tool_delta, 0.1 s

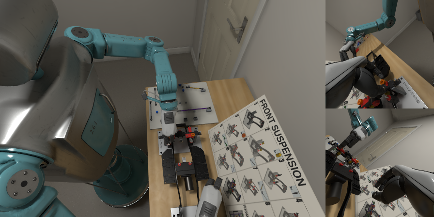R 126 587 79, 37 82 43, 32 -55 77, 12, tips 15 33 124, 21 60 125, 4 60 125. L -12 619 274, 1 100 -3, -11 3 99, 9, tips 13 -30 124, 19 -63 125, 7 -45 69. Base. Camera 732, -5 83 55, 100 6 0

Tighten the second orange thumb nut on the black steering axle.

R500500500500500500499t500500499i500500500m500500500 L500500500500500500494t504494499i497507499m500500500 B500500500
